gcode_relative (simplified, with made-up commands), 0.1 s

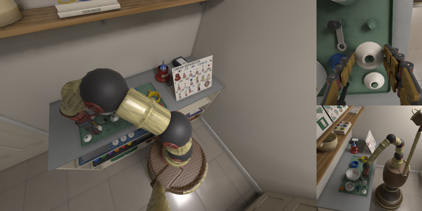R 520 311 79, 0 1 -100, -97 25 0, 56. Base. Camera 29 151 820, 40 -35 -85, -66 -75 1

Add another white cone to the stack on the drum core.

G91 G1 X3.9 Y-21.8 Z9.5 A0.0 B0.0 C0.0 S50.5
